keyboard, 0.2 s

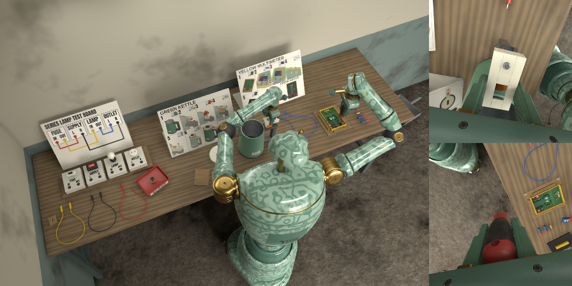R 576 1443 1049, 0 100 0, -14 0 99, 32. L 245 1629 1132, 0 100 -1, 34 -1 -94, 38. Base. Camera 1862, -3 85 52, 100 3 0

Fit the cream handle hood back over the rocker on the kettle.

R> x32 L> f11 x38
